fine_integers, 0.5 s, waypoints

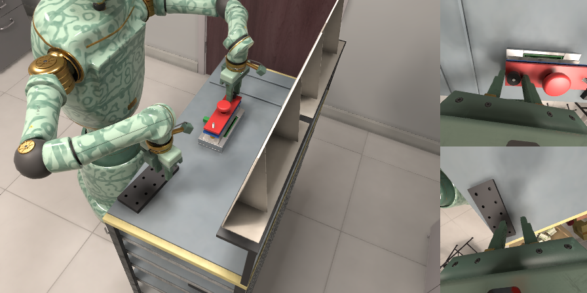R 484 -309 128, 0 0 -100, 97 -26 0, 30. L 528 89 115, 0 0 -100, -17 -99 0, 37. Base. Camera 845 -808 984, -23 59 -77, 91 41 4
48432,-30865,12830,-24936,-19073,-30,3026,52750,8860,11513,31286,-2614,-59,3662,0,0,0

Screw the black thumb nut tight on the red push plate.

48428,-30863,12828,-24936,-19071,-30,3026,52796,8967,11673,27573,14998,-30,3662,3,1,1
